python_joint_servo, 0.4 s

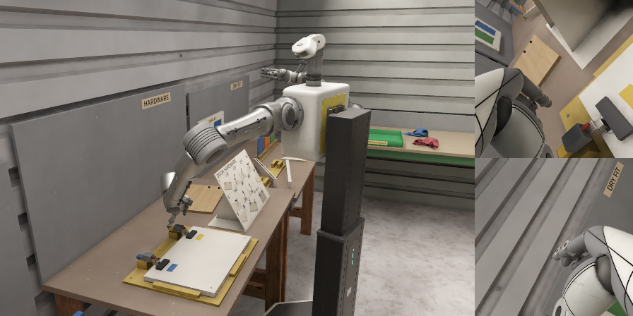R joints -2 66 35 122 -108 37 -75, 535 -382 621, 63 77 11, 78 -62 -4, 104, tips 9 -10 133, 25 112 135, 7 113 135, -11 113 131. L joints -7 91 -43 105 -31 20 56, 396 452 98, 26 7 -96, -32 95 -2, 71, tips 9 10 133, 16 -108 136, 7 -47 82, -11 -44 71. Torso joints 900. Base. Camera -648 1398 809, 59 -75 -31, -79 -61 0
right.servo_j([-0.038, 1.154, 0.618, 2.131, -1.885, 0.638, -1.304])
right.gripper.move(0.104)
right.move_thumb(0.009, -0.010, 0.133)
right.move_index(0.025, 0.112, 0.135)
right.move_middle(0.007, 0.113, 0.135)
right.move_ring(-0.011, 0.113, 0.131)
left.servo_j([-0.130, 1.581, -0.758, 1.840, -0.545, 0.356, 0.970])
left.gripper.move(0.071)
left.move_thumb(0.009, 0.010, 0.133)
left.move_index(0.016, -0.108, 0.136)
left.move_middle(0.007, -0.047, 0.082)
left.move_ring(-0.011, -0.044, 0.071)
torso.move(0.900)
base.move(0.000, 0.000, 0.000)

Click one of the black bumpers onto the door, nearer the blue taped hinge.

right.servo_j([-0.038, 1.154, 0.617, 2.129, -1.884, 0.636, -1.307])
left.servo_j([-0.045, 1.609, -0.827, 1.871, -0.603, 0.345, 1.037])
left.gripper.move(0.066)
left.move_thumb(0.010, 0.003, 0.134)
left.move_index(0.016, -0.107, 0.136)
left.move_middle(0.006, -0.047, 0.081)
